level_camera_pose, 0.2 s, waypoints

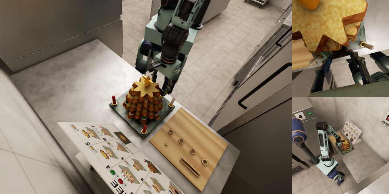R 128 533 424, 0 100 0, -73 0 69, 69. Base. Camera 608, 9 82 56, 99 -11 0
R532633356500600500427500569069 B500500500

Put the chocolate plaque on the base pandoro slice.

R532634356499600499427500569067
